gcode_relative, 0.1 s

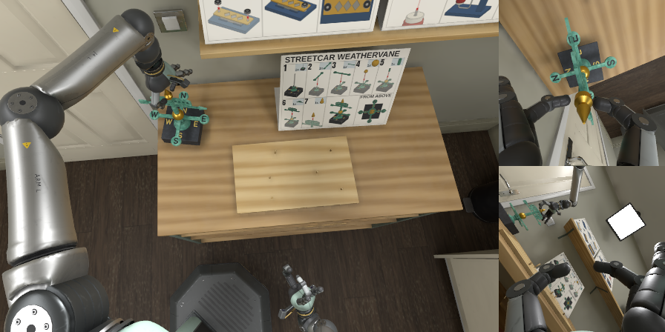R 388 -56 949, 36 69 62, -7 -65 76, 32, tips 0 -26 129, 23 102 129, 0 24 131, -23 103 129. L 535 590 1100, 0 -2 -100, -96 -28 0, 31, tips 0 25 129, 23 -102 129, 0 -24 131, -23 -102 129. Base. Camera 335 71 1960, 21 19 -96, 66 -75 -1

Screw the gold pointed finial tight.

T1 G91 G1 X0.0 Y0.0 Z0.0 A0.0 B0.0 C0.0 S32.4
T2 G91 G1 X-0.1 Y1.0 Z0.3 A0.1 B-0.1 C11.5 S31.0
